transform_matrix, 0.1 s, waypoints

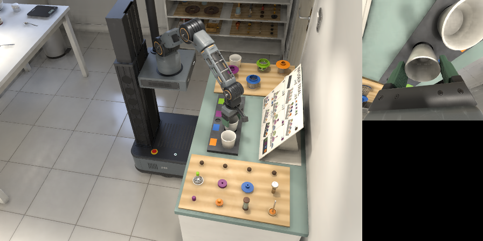R 463 -351 90, -1 -1 -100, -63 -78 1, 71. Base. Camera 541 -1440 1268, -20 65 -73, 97 22 -8
matrix: 0.777 -0.630 -0.006 0.463 -0.630 -0.777 -0.005 -0.351 -0.001 0.008 -1.000 0.090; gripper: 0.071
base: 0.000 0.000 0.000

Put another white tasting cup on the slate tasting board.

matrix: 0.777 -0.630 -0.006 0.462 -0.630 -0.777 -0.005 -0.351 -0.002 0.008 -1.000 0.079; gripper: 0.066
